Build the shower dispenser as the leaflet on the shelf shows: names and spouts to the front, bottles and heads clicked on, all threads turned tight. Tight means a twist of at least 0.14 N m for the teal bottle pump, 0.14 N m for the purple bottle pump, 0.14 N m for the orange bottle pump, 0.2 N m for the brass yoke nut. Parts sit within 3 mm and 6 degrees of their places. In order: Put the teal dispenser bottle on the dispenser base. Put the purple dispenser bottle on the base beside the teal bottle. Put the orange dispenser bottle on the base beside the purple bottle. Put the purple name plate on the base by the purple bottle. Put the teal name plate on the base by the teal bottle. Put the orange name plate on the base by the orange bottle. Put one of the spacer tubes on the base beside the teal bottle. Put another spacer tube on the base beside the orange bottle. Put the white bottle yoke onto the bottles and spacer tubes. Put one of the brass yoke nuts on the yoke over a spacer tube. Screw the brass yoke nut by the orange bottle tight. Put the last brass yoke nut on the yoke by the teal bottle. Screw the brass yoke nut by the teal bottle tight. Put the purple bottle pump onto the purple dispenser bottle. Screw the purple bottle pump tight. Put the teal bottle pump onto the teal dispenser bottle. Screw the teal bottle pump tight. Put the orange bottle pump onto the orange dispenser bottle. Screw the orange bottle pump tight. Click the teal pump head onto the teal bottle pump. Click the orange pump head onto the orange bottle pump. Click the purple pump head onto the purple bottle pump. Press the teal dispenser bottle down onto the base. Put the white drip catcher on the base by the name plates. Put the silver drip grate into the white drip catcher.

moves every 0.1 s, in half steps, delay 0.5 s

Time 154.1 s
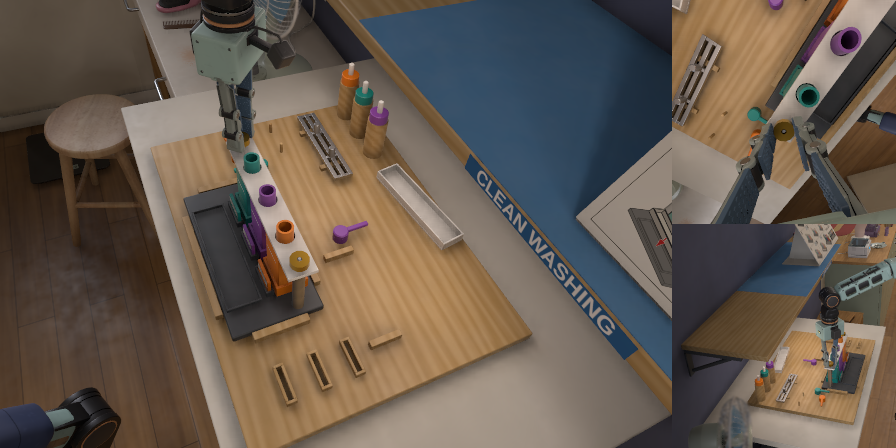C552 R473630396501600500451500413025e425541325

R498500499500596500500
R498500499500578500500
R498500499500544500500
hold
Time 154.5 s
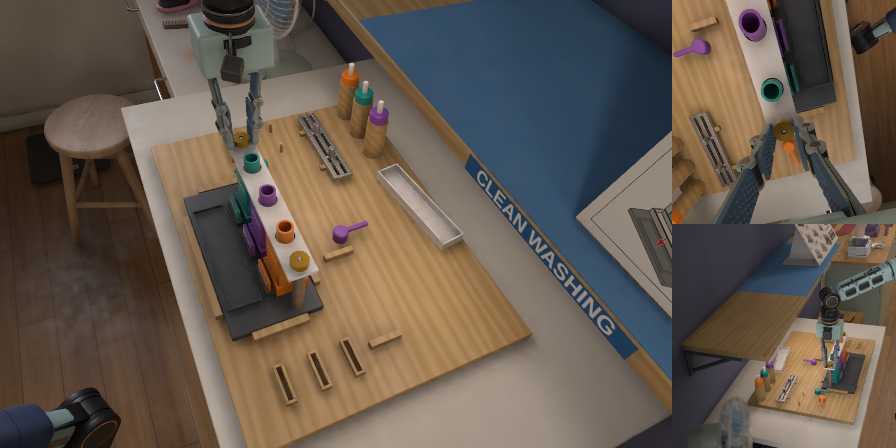C552 R473630396501600500401501489025e421541327

hold
hold
R498500499499480502510
R498500499499458502508
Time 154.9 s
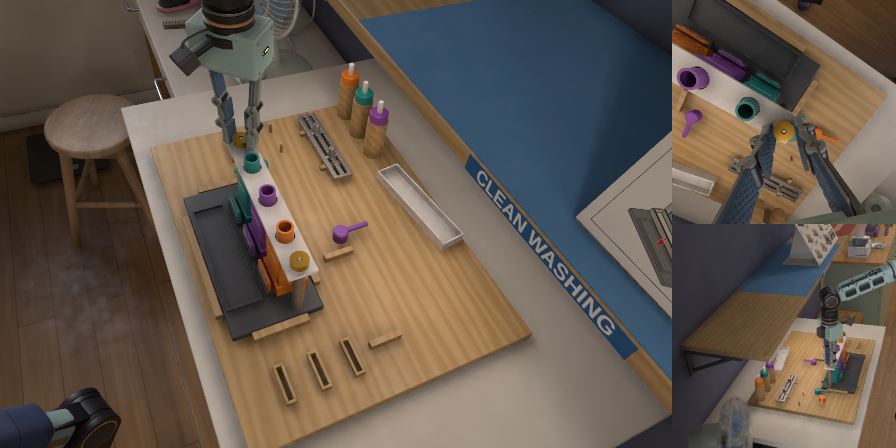C552 R473630396501600500409501542025e418541329

R500500500500428500500
R500500500500404500500
R500500500500392500500
R502500501500390500500
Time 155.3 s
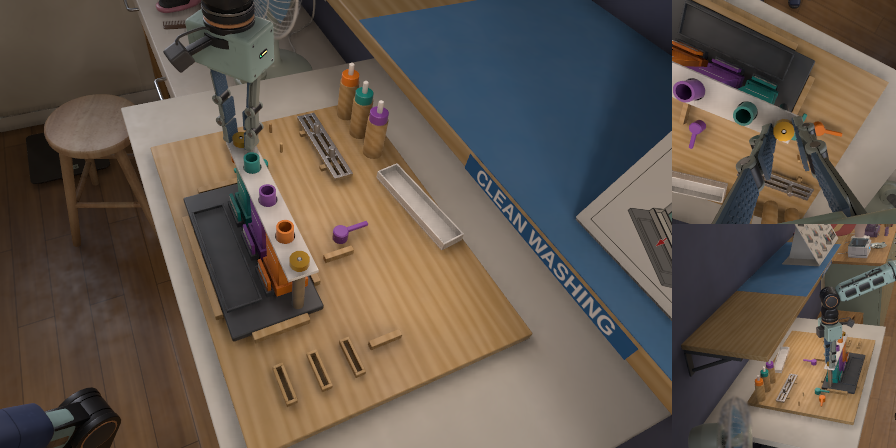C552 R473630396501600500410501543026e418541329

R500500500500392500500e521500483
R500500500500390500500
R501500498500392500500
R500500500500392500500
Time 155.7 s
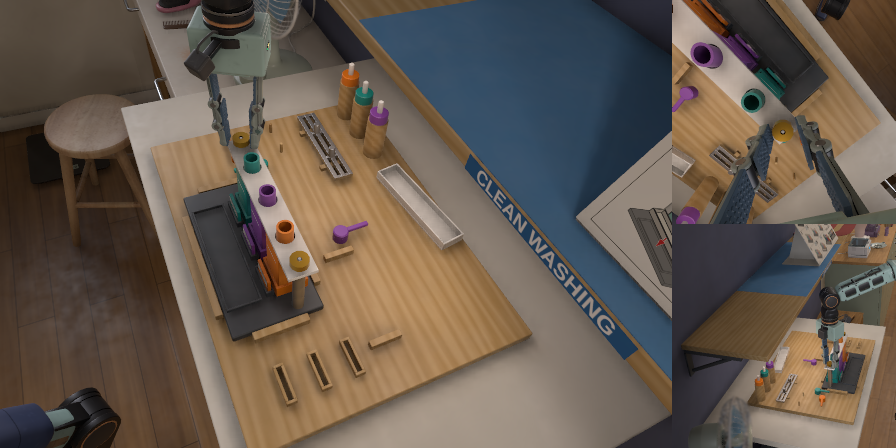C552 R473630396501600500401500486033e421541328

R500500500500392500500
R500500500499392502500
R500500500499390502500
R502500501500390500500
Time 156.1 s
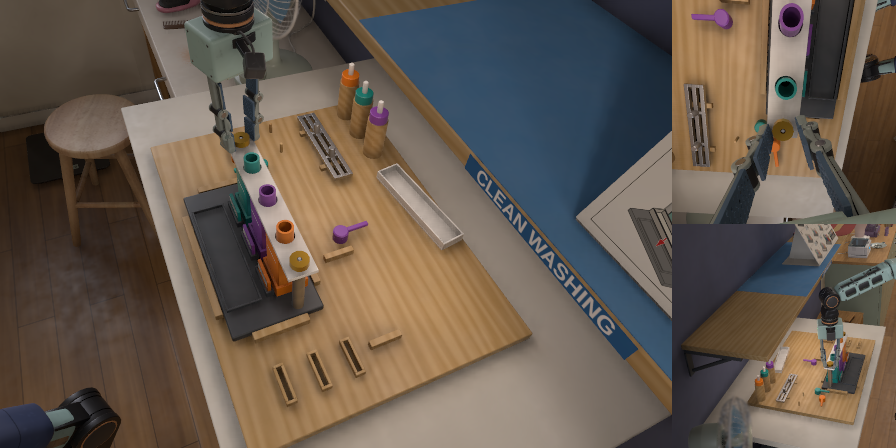C552 R473630396501600499452500412033e425541325

R500500500502390501500
R500502500499390502500
R500502500500392500500
R499500502500392500500e525506485
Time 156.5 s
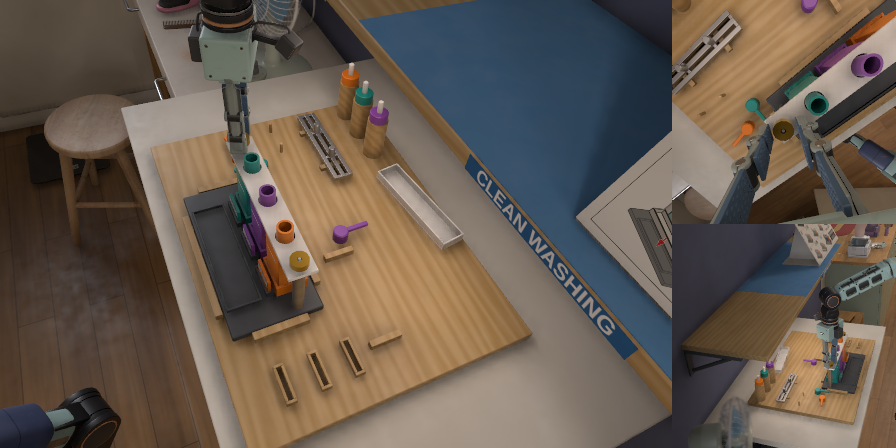C552 R473630396501600499531499405033e429542322

R500498500500390500500
R503500499500390500500
R500502500500392500500
R498500499500392500500
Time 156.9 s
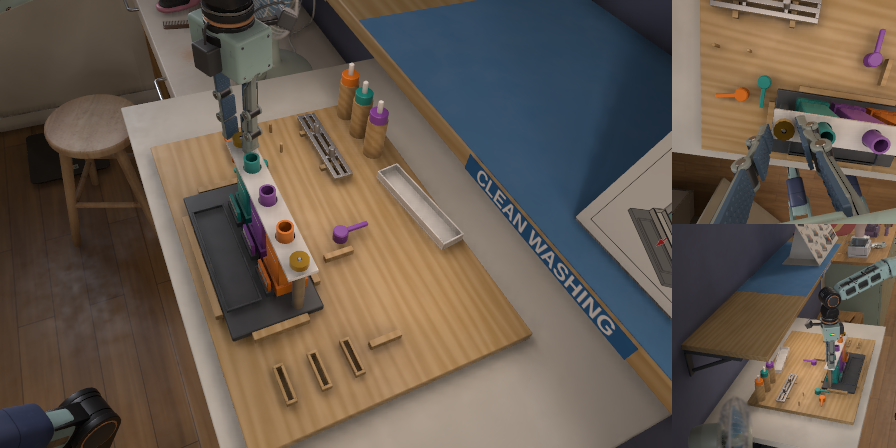C552 R473630396501600499586499449033e432543320

R500500500500390500500
R500500500500392500500
R500500500500392500500
R500500500499392502500
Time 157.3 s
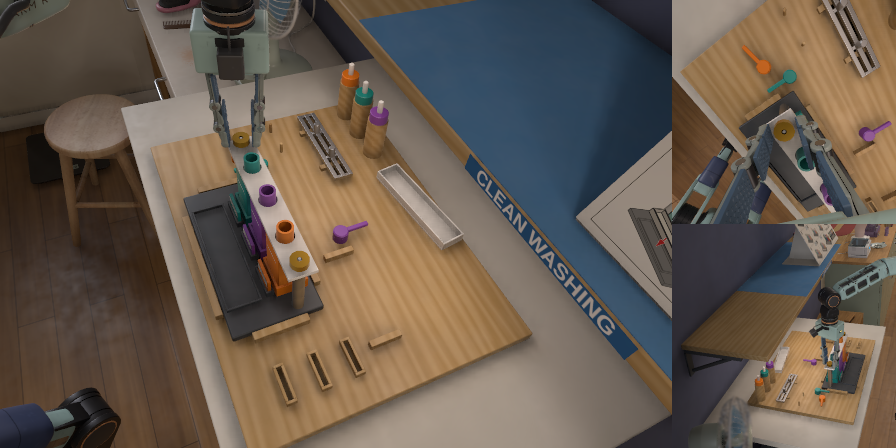C552 R473630396501600500596499529033e437544317

R500500500499406502500e527518490
R500500500500426500500
R500500500500458500500
hold
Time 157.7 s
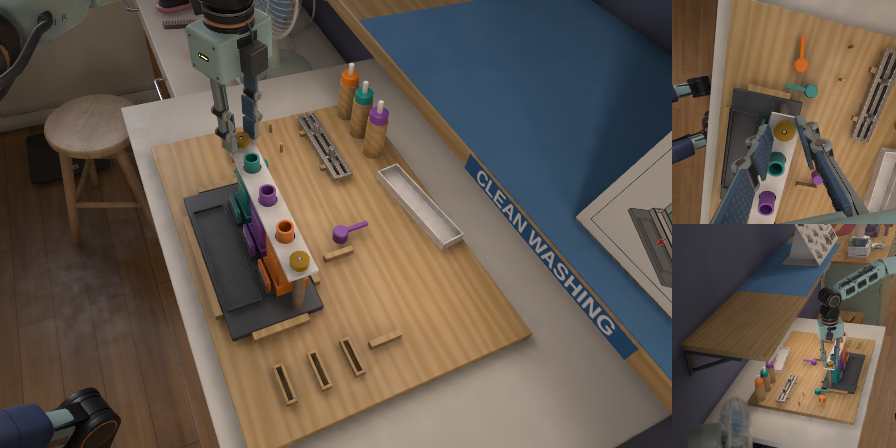C552 R473630396501600500544499590033e442546315

hold
hold
R500500500501514498483
R501500498501532498500
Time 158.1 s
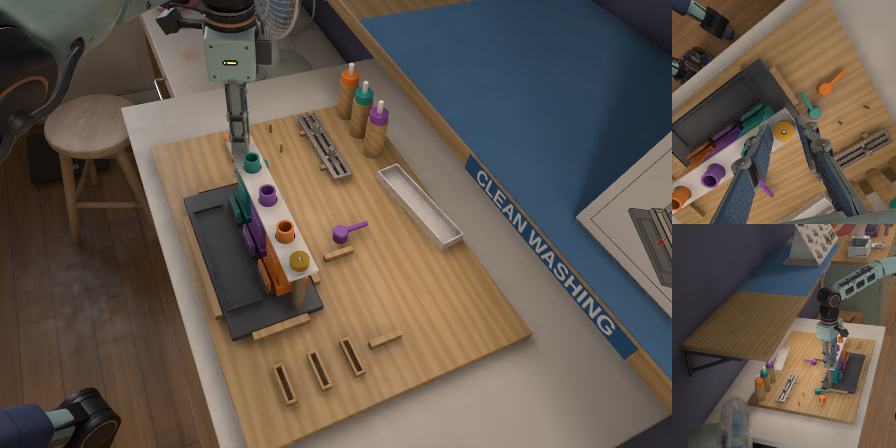C552 R473630396501600500482501598033e446549313

R500500500500566500500
R500500500500594500500
R500500500500606500500
R500500500500610500500
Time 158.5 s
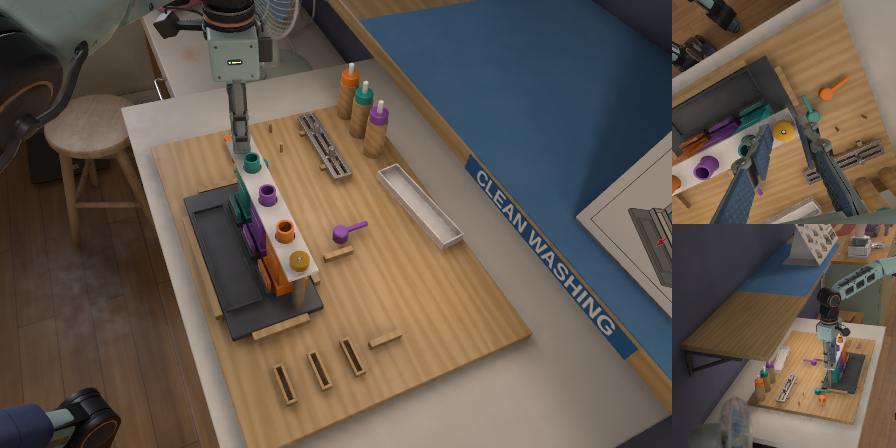C552 R473630396501600500481500598033e445549313

R498500499500610500500
R498500499500610500500
R498500499500608500500e484494510
R498500499500610500500
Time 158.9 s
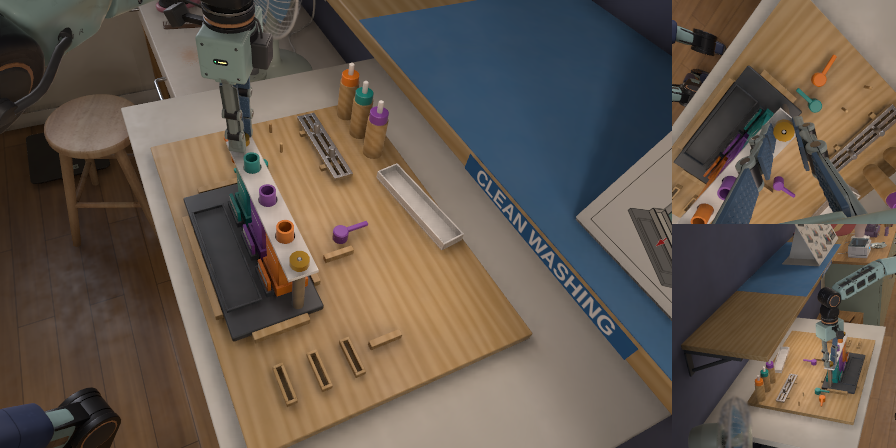C552 R473630396501600500535500594026e441546315

R498500499500610500500
R498500499500610500500
R498500499500610500500
R498500499499610502500
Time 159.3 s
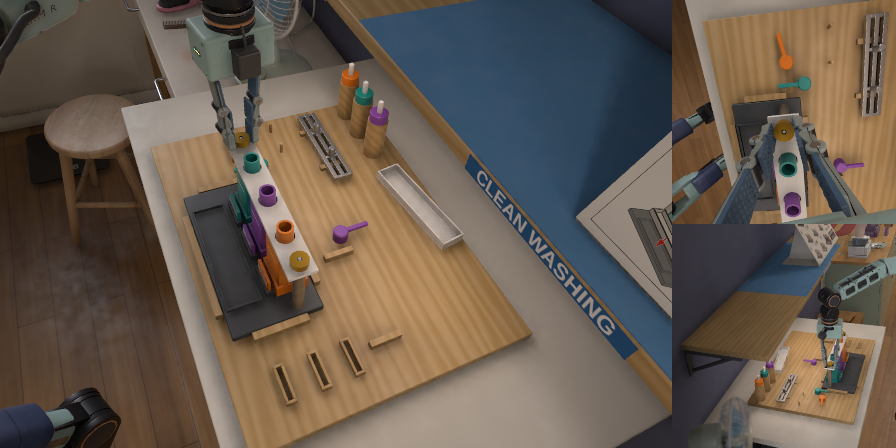C552 R473630396501600500596499527025e436544318

R498500499499608502500
R498500499500608500500
R498500499500610500500
R498500499500610500500
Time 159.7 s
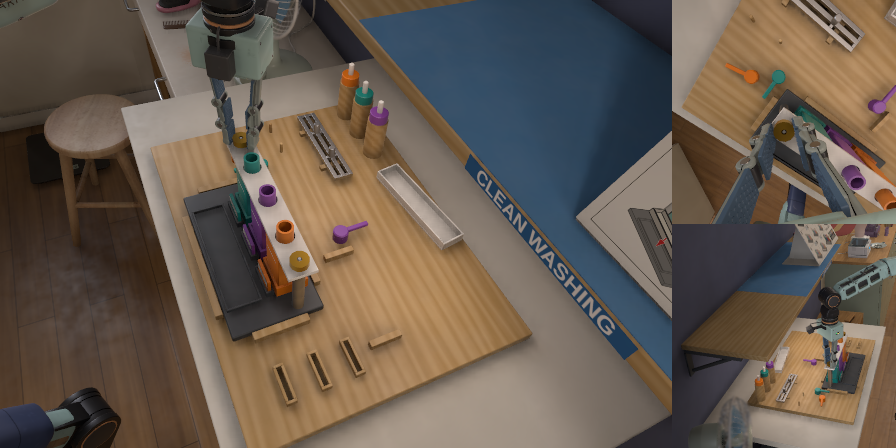C552 R473630396501600500590499456025e432542320

R498500499500610500500e489498508
R498500499500608500500
R498500499500610500500
R498500499500612500500
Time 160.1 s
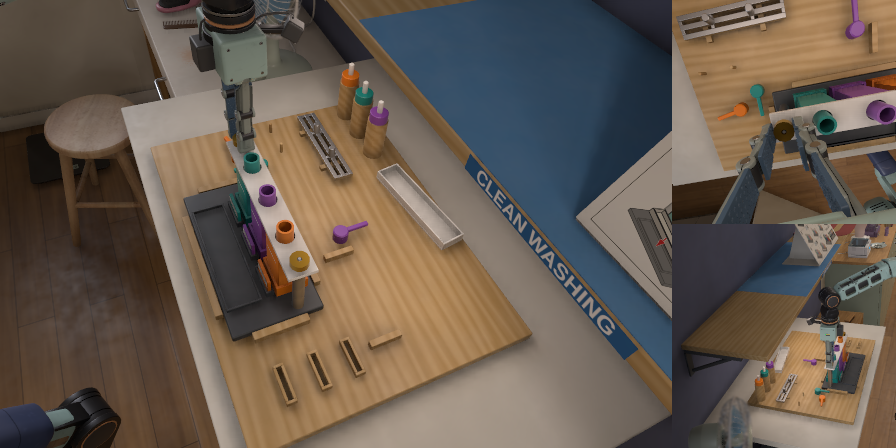C552 R473630396501600500529500404025e428542323

R498500499500610500500
R498500499500612500500
R498500499500612500500
R498498499500606500500
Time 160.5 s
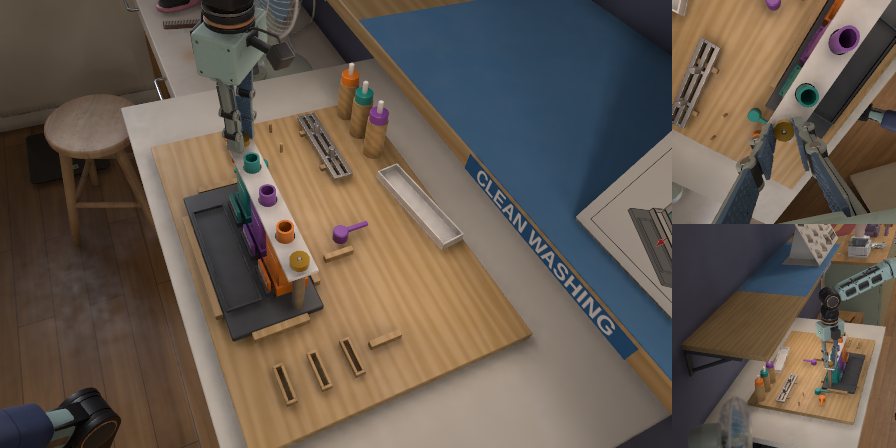C552 R473630396501600500440501420025e424541325

R498498499500594500500
R498498499500574500500
R500498500500544500500
hold
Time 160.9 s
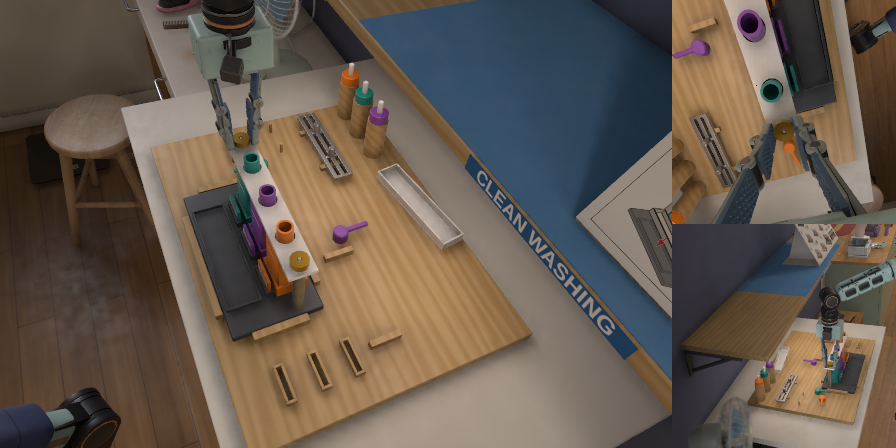C552 R473630396501600500400501491025e421541328

hold
hold
hold
hold
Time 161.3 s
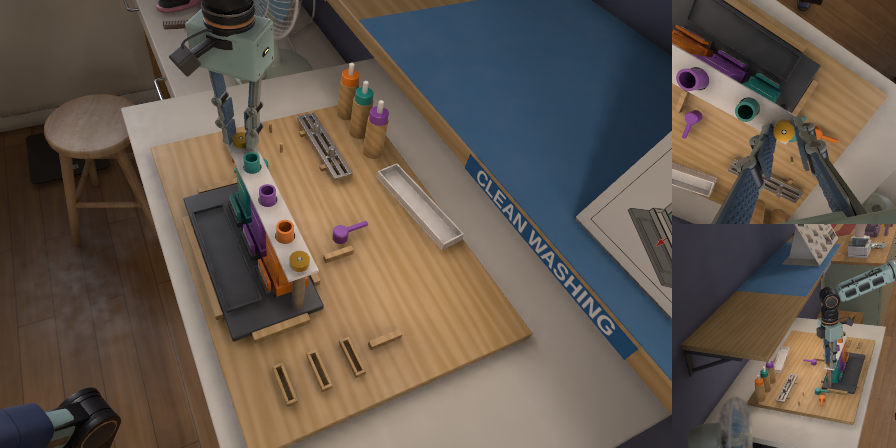C552 R473630396501600500410501544025e418541329

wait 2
R498496499500480500510
R498496499500456500508
R498498499500426500500
R500502500500398500500
R502502501500388500500e524502487
R500500500500386500500
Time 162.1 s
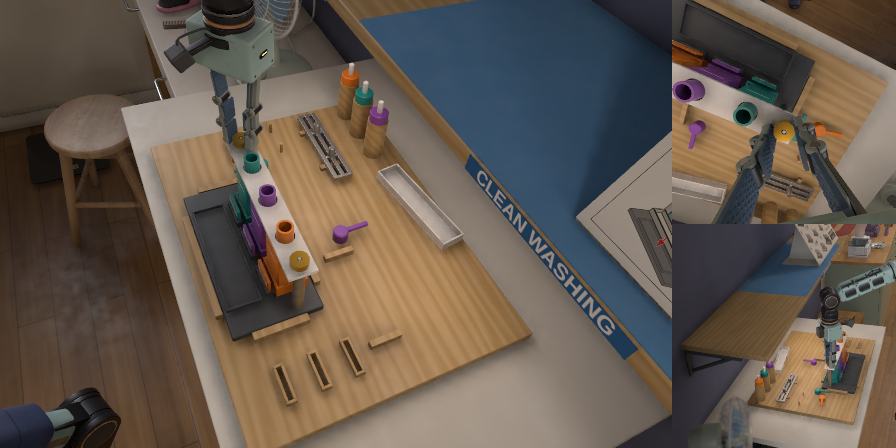C552 R473630396501600500408501539026e418541329

R500502500500384500500
R500502500500384500500
R500500500500386500500
R500500500500384500500
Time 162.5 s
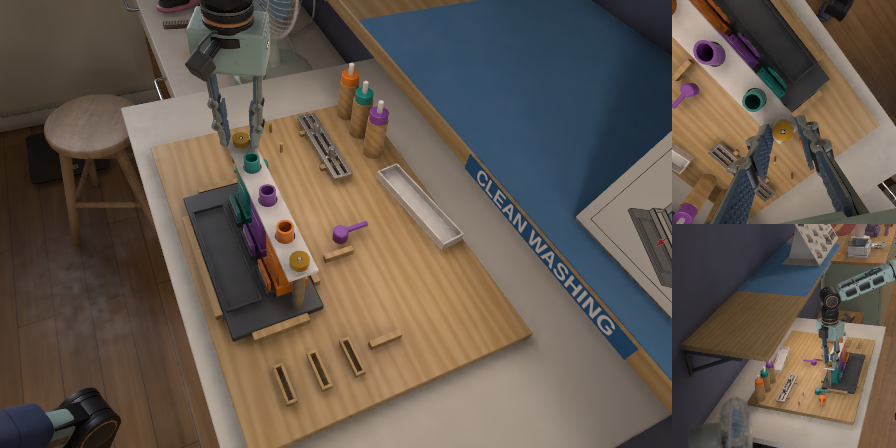C552 R473630396501600500402501482033e421541327

R500500500500384500500
R500500500500384500500
R500500500500386500500
R500500500500386500500
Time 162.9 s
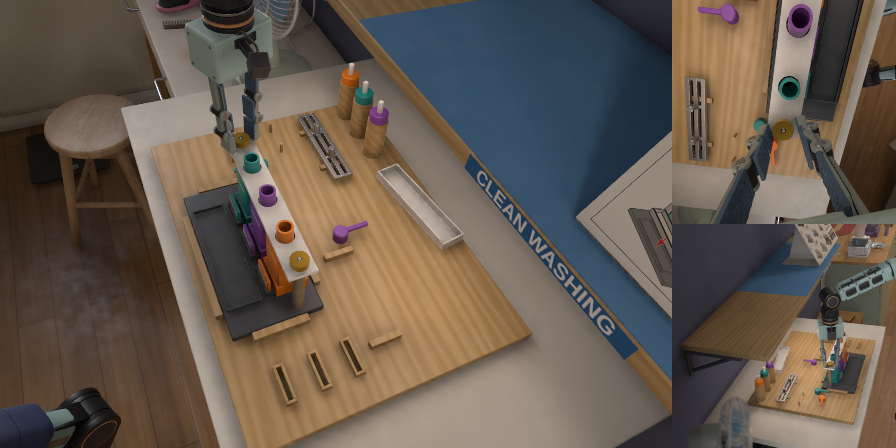C552 R473630396501600500450501413033e425541324

R500500500500384500500e526506488
R500500500500386500500
R500500500500384500500
R500500500500384500500
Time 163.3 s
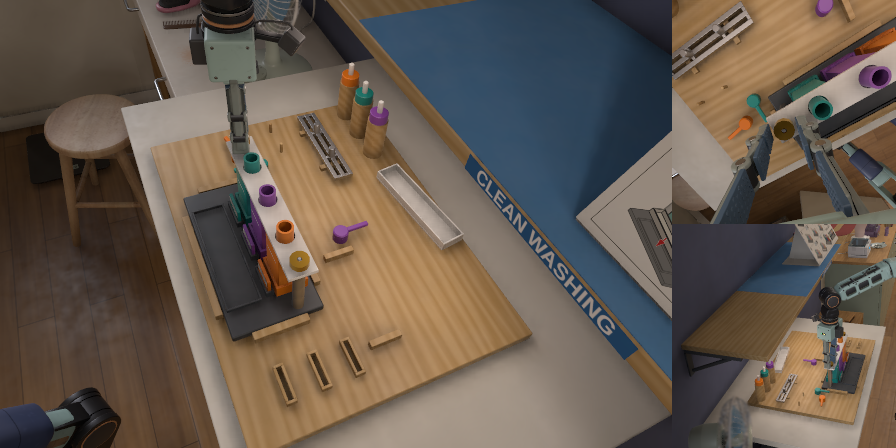C552 R473630396501600500544500410033e429542322

R500500500500386500500
R500502500498386499500
R500500500500386500500
R500500500500384500500e529512485
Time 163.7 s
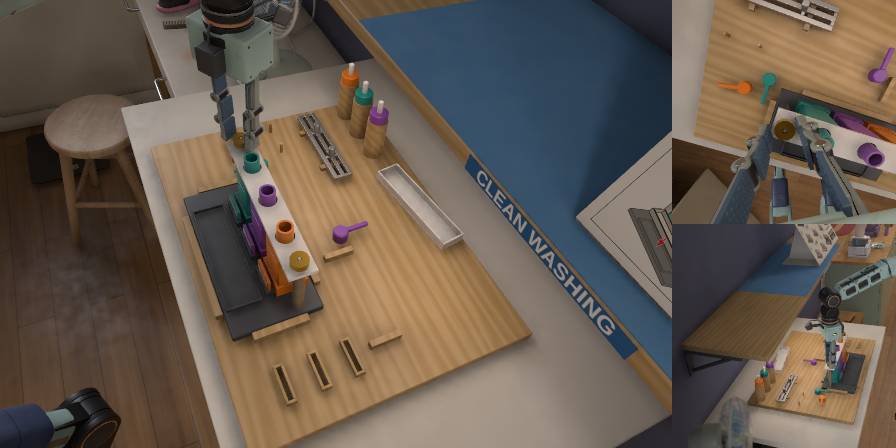C552 R473630396501600500594499466034e433543319

R501500498500384500500
R500500500500388500500
R500500500500400500500
R502500501500422500500
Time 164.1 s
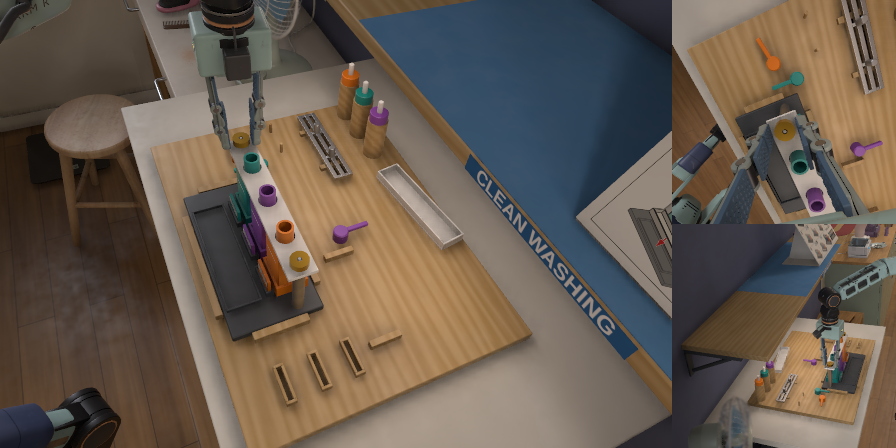C552 R473630396501600500581499559033e438545317

R500500500500454500500
hold
hold
hold
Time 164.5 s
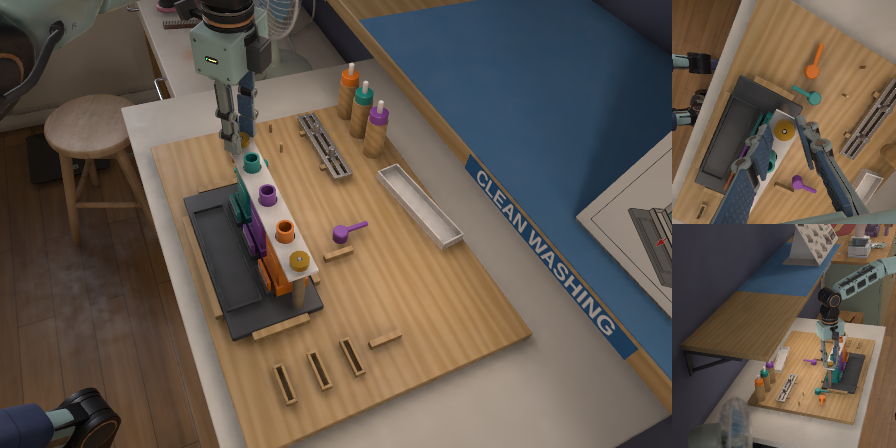C552 R473630396501600500520500598033e443547314

hold
hold
R499502502
hold
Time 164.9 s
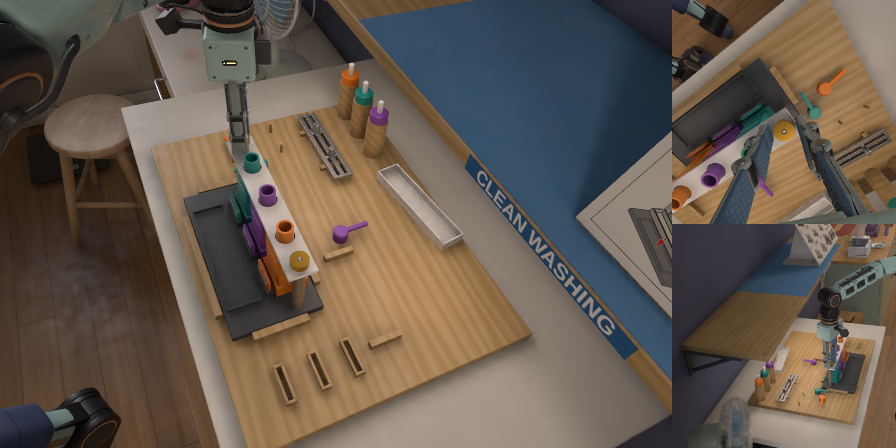C552 R473630396501600500492500600033e445548314

R500502500
hold
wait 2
R500500500500514500483
R501500498500534500500
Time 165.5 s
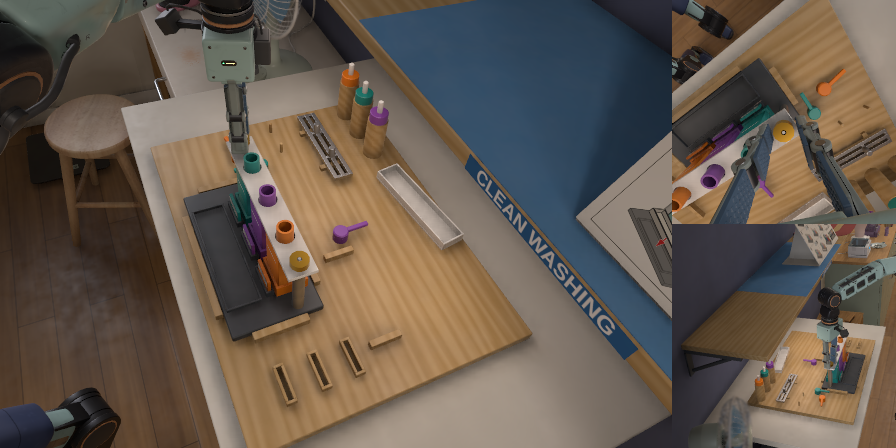C552 R473630396501600500492500600034e445548314

R500500500500568500500
R500500500500600500500
R500500500500614500500
R500500500500616500500
R500500500500616500500e481494511
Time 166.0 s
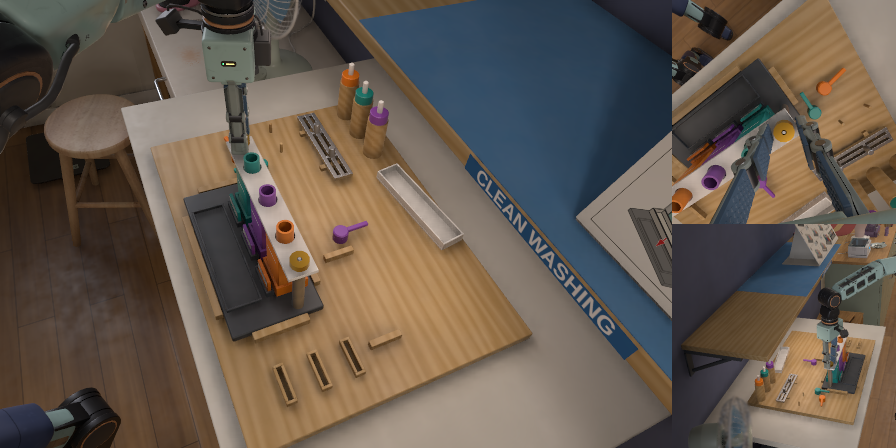C552 R473630396501600500505500600027e444547314

R498500499500616500500
R498500499500616500500
R498500499499618502500
R498500499499616502490
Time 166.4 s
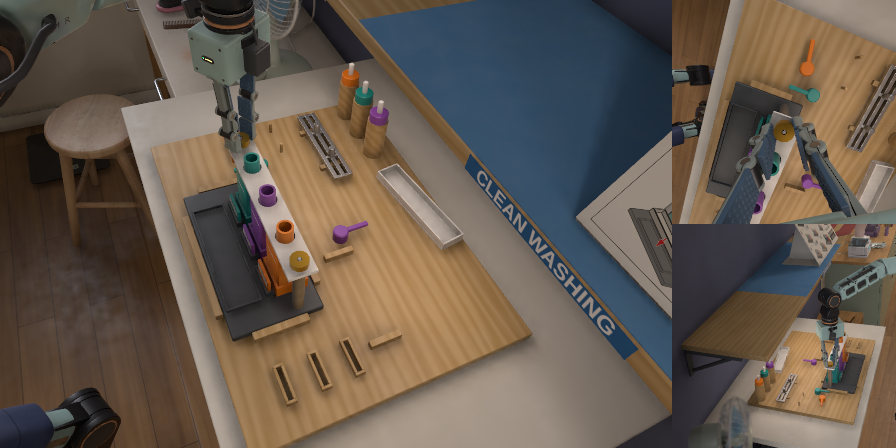C552 R473630396501600500575499566025e438545317

R498500499500616500500
R498500499500616500500
R498500499500618500500
R498500499500618500500
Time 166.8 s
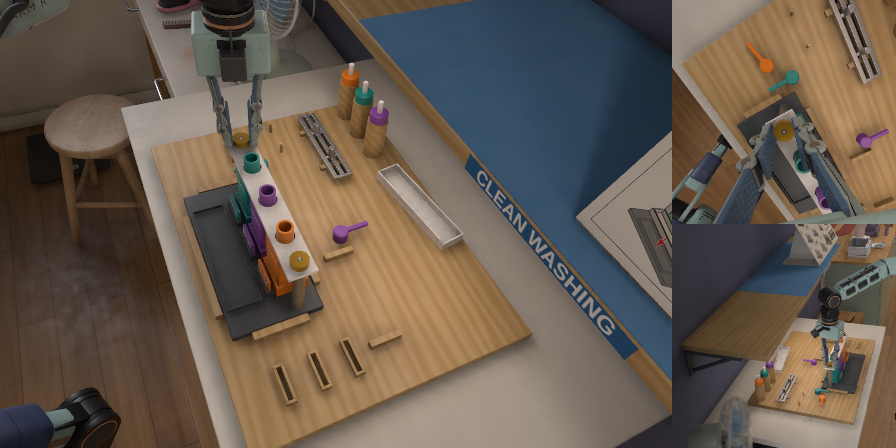C552 R473630396501600500599499484024e434543319

R498500499500616500500e489498510
R498500499500618500500
R498500499500616500500
R498500499500616500500
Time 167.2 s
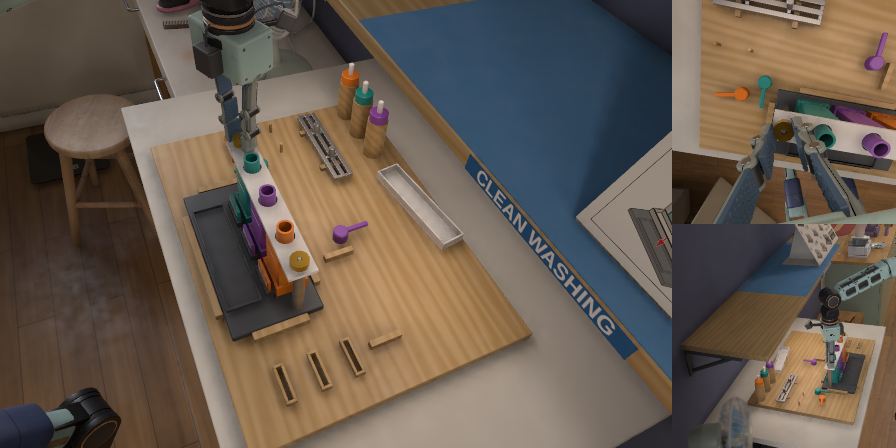C552 R473630396501600500560499420024e429542322

R498500499500616500500
R498500499500618500500
R498500499500616500500
R498500499500616500500
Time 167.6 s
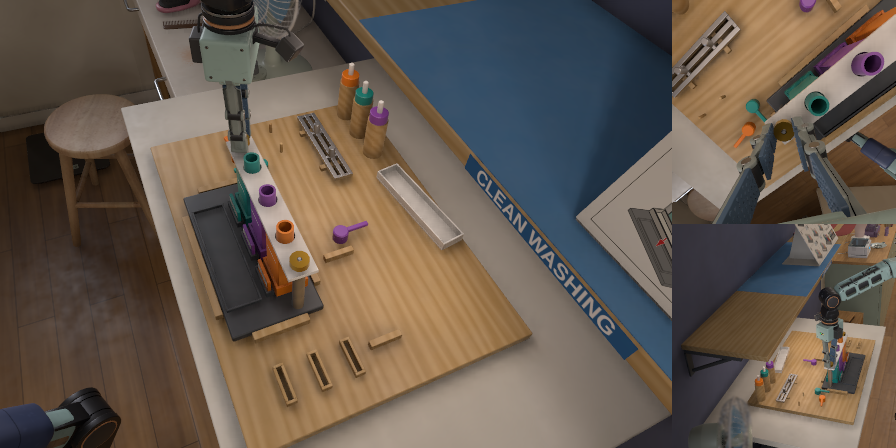C552 R473630396501600500476500403024e426541324

R498500499500614500500
R498500499500600500500
R498500499500580500500
R498500499500546500500
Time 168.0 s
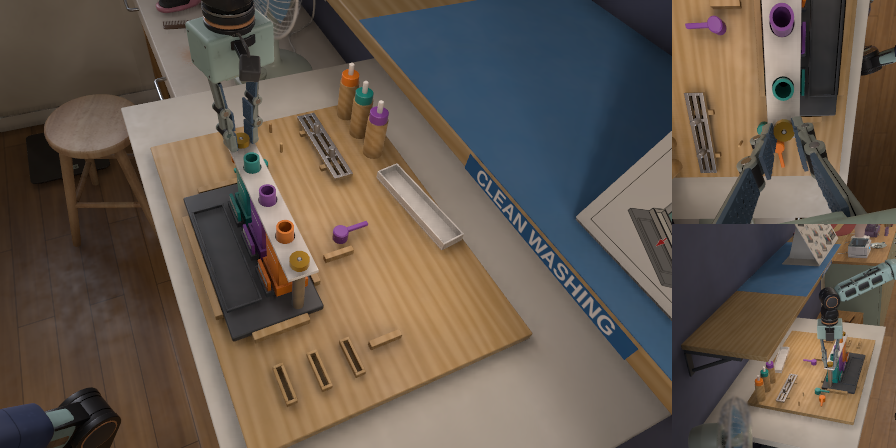C552 R473630396501600500410501456024e422541327

hold
hold
hold
R498500499500482500510
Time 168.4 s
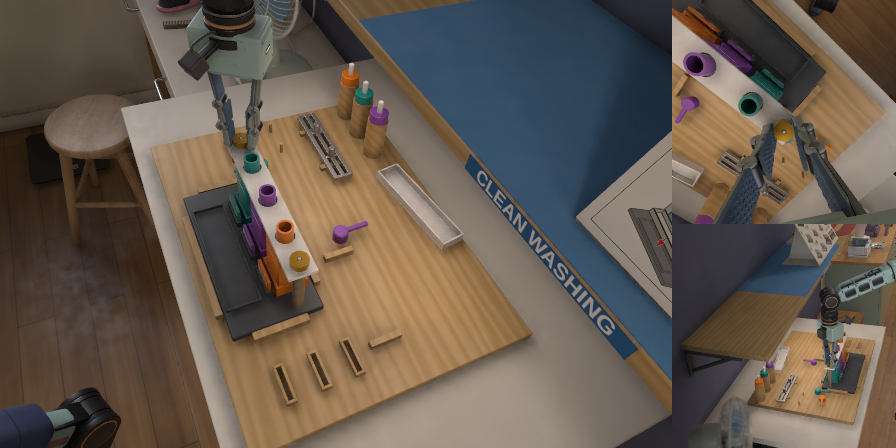C552 R473630396501600500408501539024e418541330

R498500499500458500500
R500500500500428500500
R500500500500404500500e520498485
R500500500500392500500
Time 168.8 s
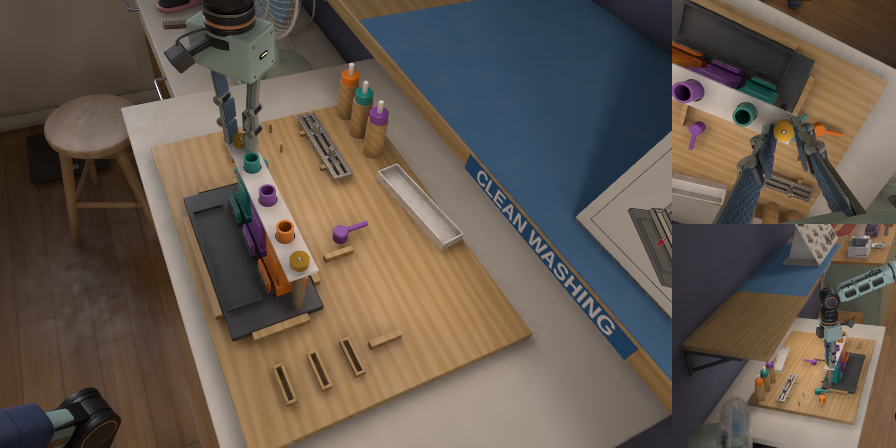C552 R473630396501600500411501545024e418541330

R502500501500390500500
R500500500500390500500
R500500500500390500500
R500498500500390500500
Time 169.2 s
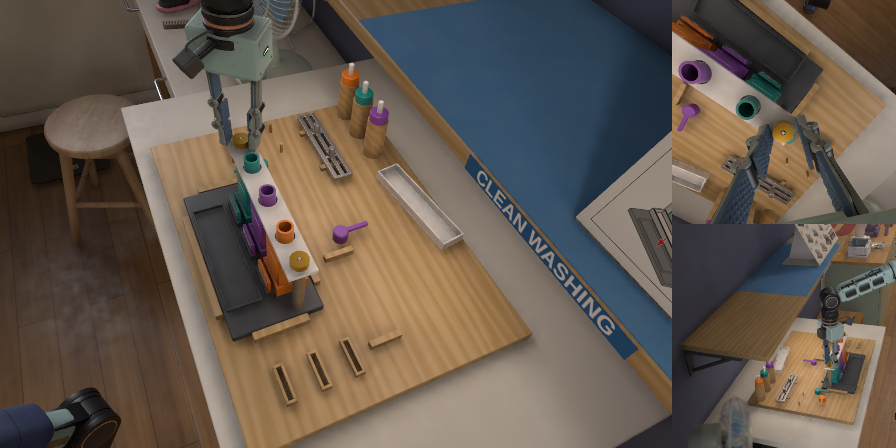C552 R473630396501600500400501507034e420541328

R502500501499390502500
R500500500499390502500
R500500500500390500500
R500500500500390500500
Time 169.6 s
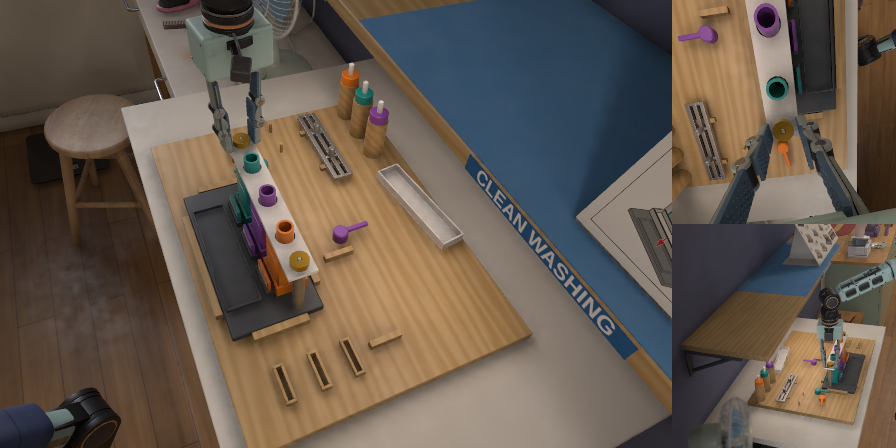C552 R473630396501600500435501424034e424541325

R500500500500390500500
R500502500499390502500e525506485
R500500500500392500500
R503500499500390500500
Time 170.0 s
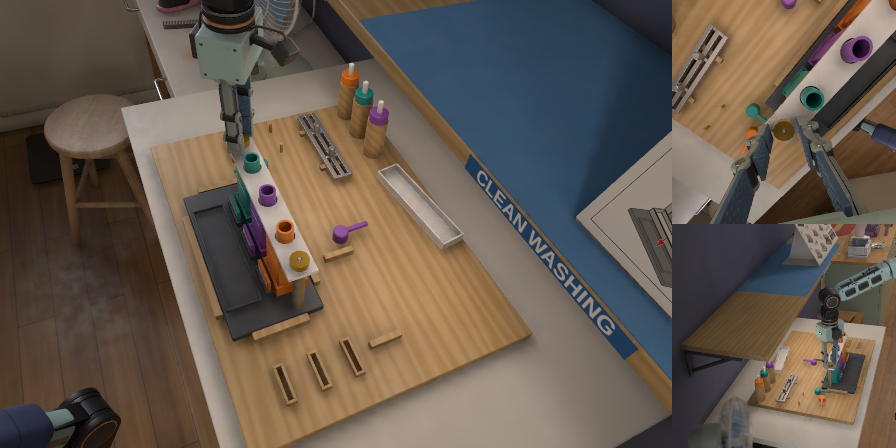C552 R473630396501600499502499400034e427542323

R500500500500390500500
R500500500500390500500
R500500500499390502500
R500500500499388502500
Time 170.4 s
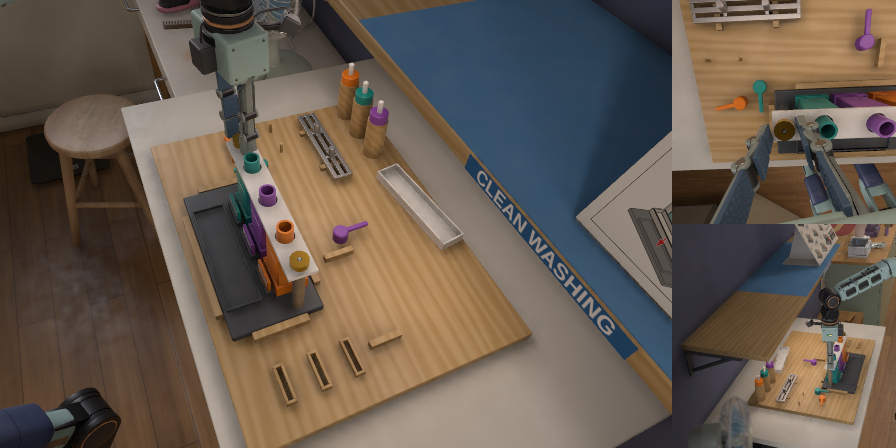C552 R473630396501600499576499435034e432542320

R500502500500390500500
R498502499500388500500
R500500500500392500500e527514486
R502500501500406500500
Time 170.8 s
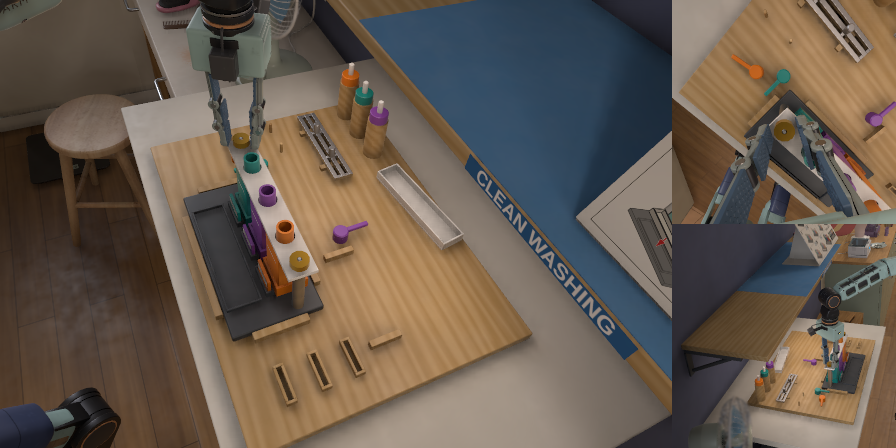C552 R473630396501600500599499511034e436544318

R500500500500426500500
R497500501500458500500
R500500500
R500500500
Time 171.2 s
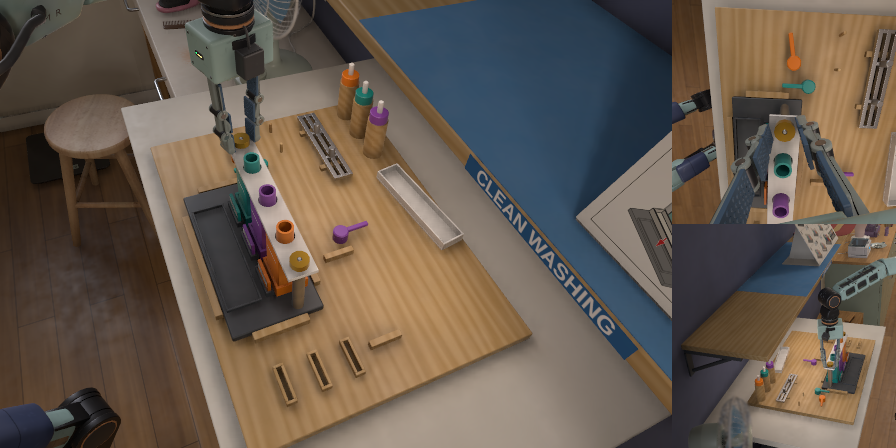C552 R473630396501600500558500581034e441546316

hold
R500500500500502500482
R500500500502514501500
R500500500502532501500
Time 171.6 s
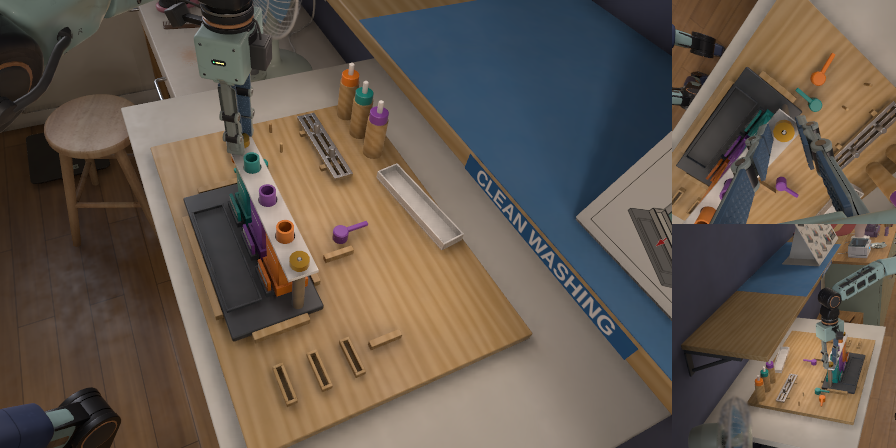C552 R473630396501600500517500599034e443547314

R500500500500564500500
R500500500498592499500
R500500500500606500500
R500500500500608500500
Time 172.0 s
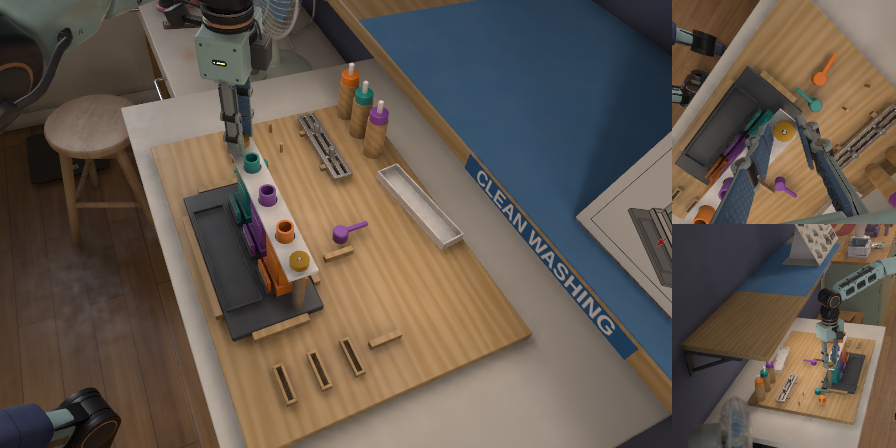C552 R473630396501600500519500598027e443547314

R500500500500610500500
R498500499500610500500
R498500499500608500500e487494509
R498500499499610502500
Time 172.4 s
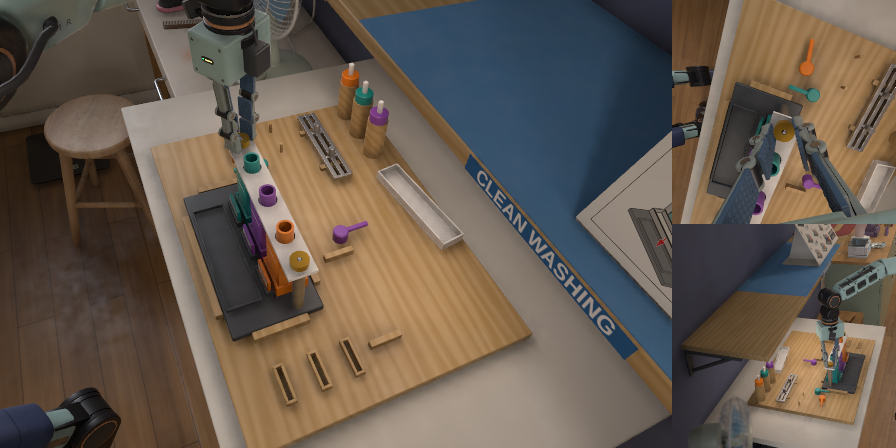C552 R473630396501600500567499575025e439545316

R498500499499610502500
R498500499500610500500
R498500499500608500500
R498500499500610500500
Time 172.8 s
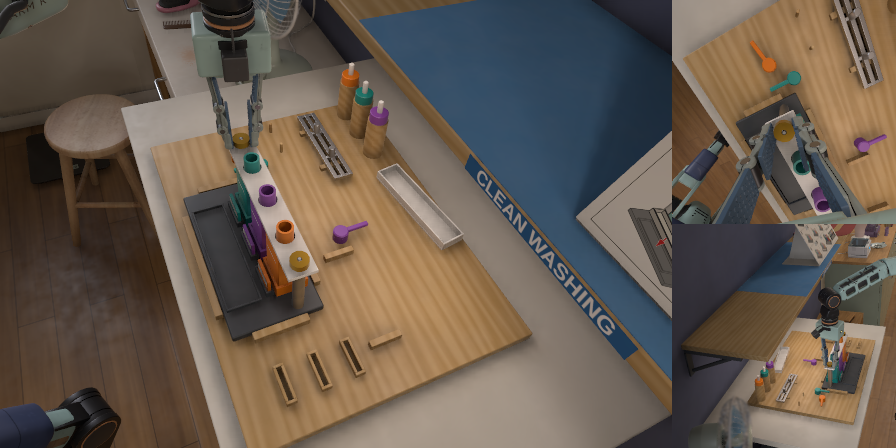C552 R473630396501600500600499491025e434543319

R497500501498608499500
R499500502500610500500
R500500500500608500500
R500500500500606500500
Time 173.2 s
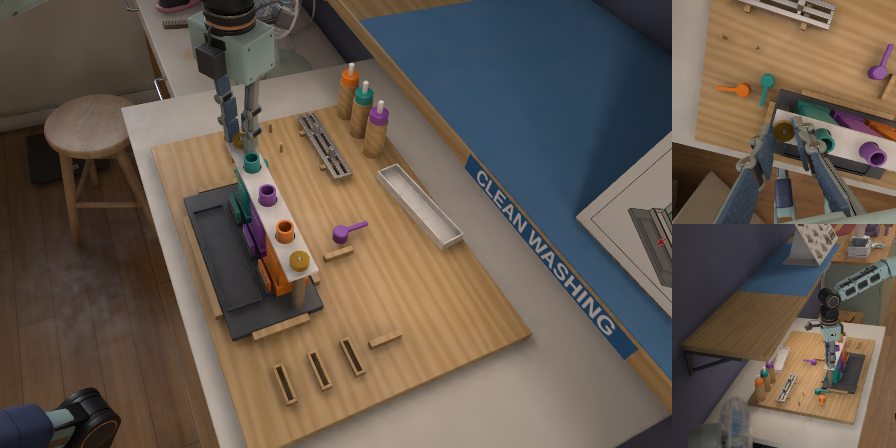C552 R473630396501600500569500428025e430542321

R500500500500594500500
R500500500500578500500
R500500500500564500500
R500500500500554500500
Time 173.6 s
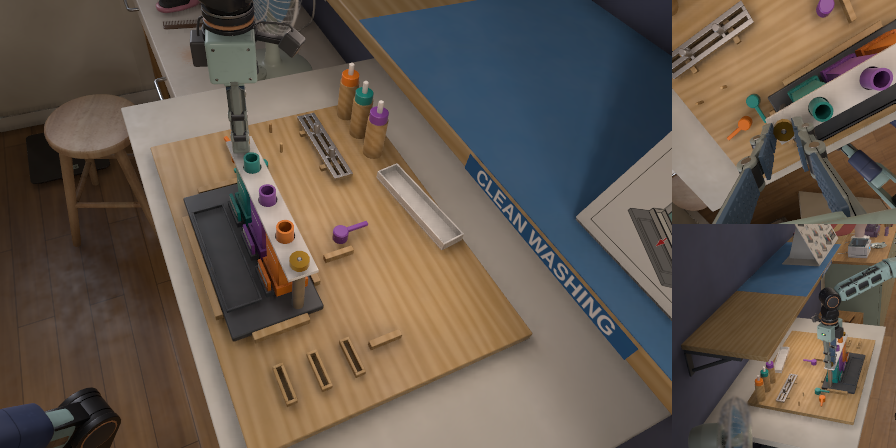C552 R473631396501600500484500401024e426541324

R500500500500550500500
R498498499500552500500e499500502
R498498499500552500500
R498500499500550500500
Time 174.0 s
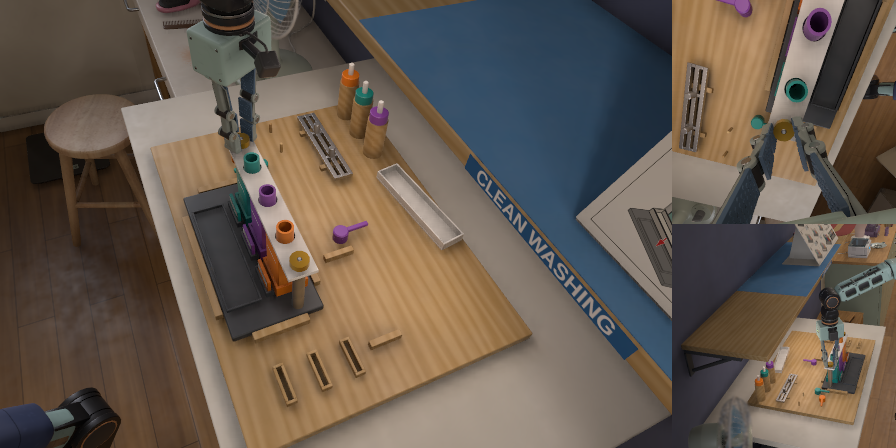C552 R473631396501600500430501429024e423541326

R500500500500496500500
hold
hold
hold
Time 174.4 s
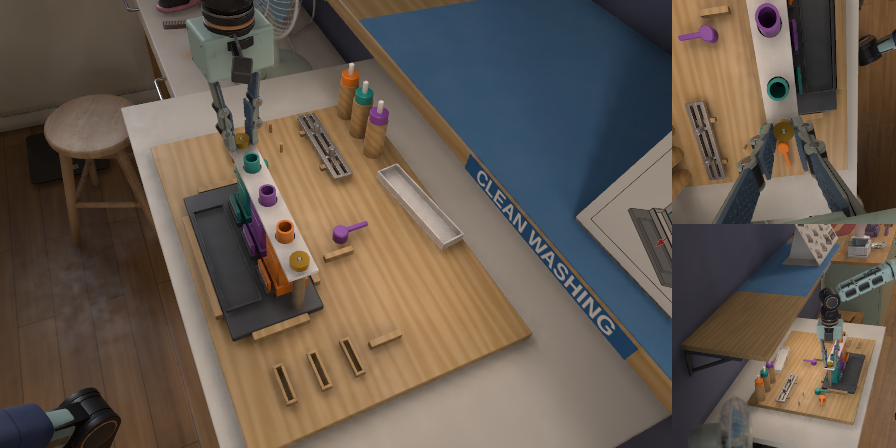C552 R473631396501600500411501455024e422541327

hold
R498500499500498500532
hold
hold
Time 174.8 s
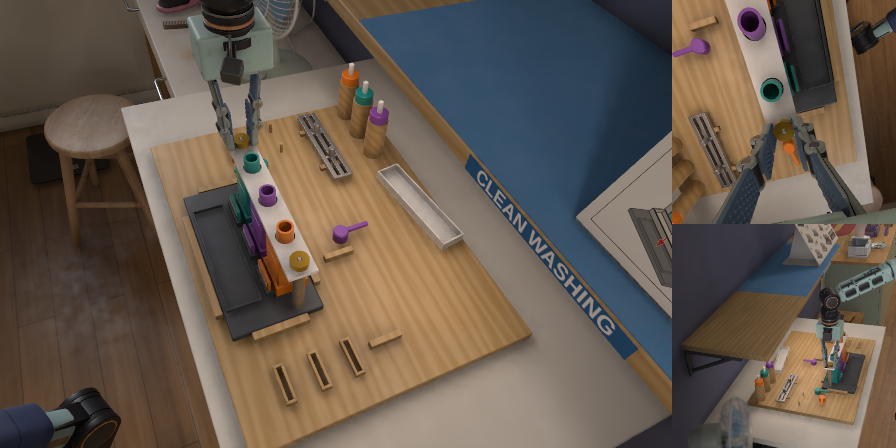C552 R473631396501600500409501459024e422541327

hold
hold
hold
R502498501
R502488501
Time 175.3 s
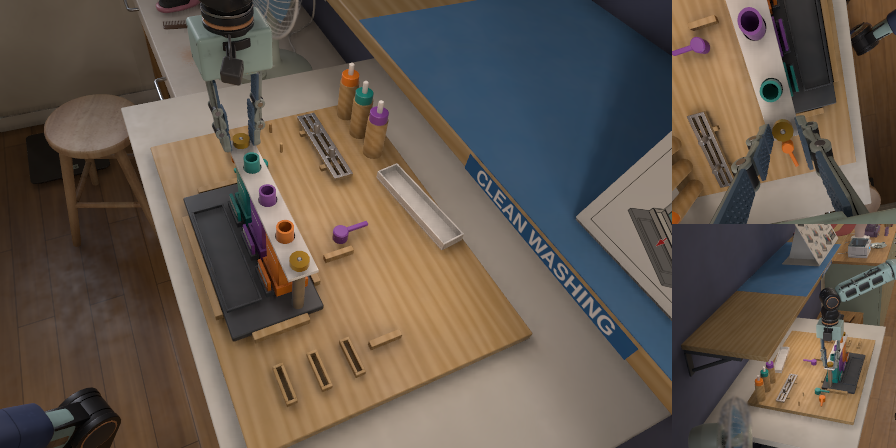C552 R473631396501600500409501458045e422541327

R500476500500498500500
R502462501503494499500
R510456502505486498500
R525464507512470493500
R541478513521450488500
